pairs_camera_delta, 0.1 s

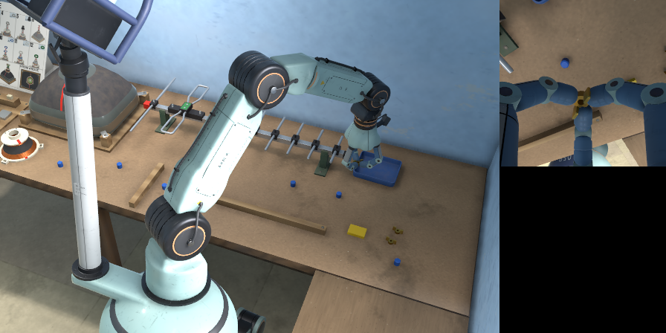R 301 -3 1564, 0 73 68, 16 67 -72, 9, tips 0 -14 132, 10 6 131, -10 6 132. Base. Camera 1915, 0 -74 -68

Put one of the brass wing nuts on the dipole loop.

position x=-51 y=-22 z=+24 rotation rx=+0.1 ry=-10.8 rz=-9.3 grip=-9 thumb thumb_x=+0 thumb_y=+6 thumb_z=-4 index index_x=-5 index_y=-4 index_z=-4 middle middle_x=+6 middle_y=-6 middle_z=-5 | base forward=+0 left=+0 turn_left=+0.0
